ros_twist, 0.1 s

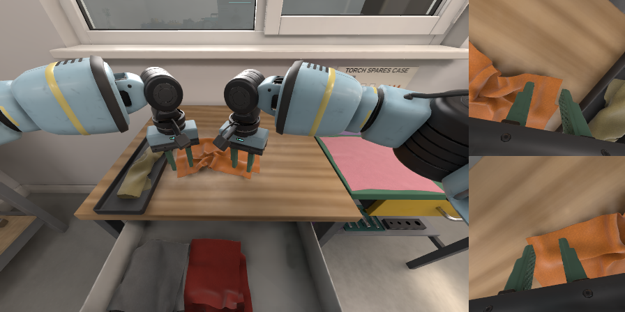R 573 -23 819, 1 1 -100, 38 92 1, 33. L 575 148 822, 0 1 -100, -32 95 1, 36. Base. Head 0 42. Camera 247 0 1146, 74 0 -67, 0 -100 0

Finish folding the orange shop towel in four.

right_twist: {linear: {x: 0.000, y: 0.000, z: 0.000}, angular: {x: 0.00, y: 0.00, z: 0.00}}
right_gripper: {position: 0.033}
left_twist: {linear: {x: -0.001, y: -0.008, z: -0.014}, angular: {x: 0.00, y: 0.00, z: 0.00}}
left_gripper: {position: 0.036}
cmd_vel: {linear: {x: 0.000, y: 0.000}, angular: {z: 0.00}}
head: {pan: 0.00, tilt: 0.00}
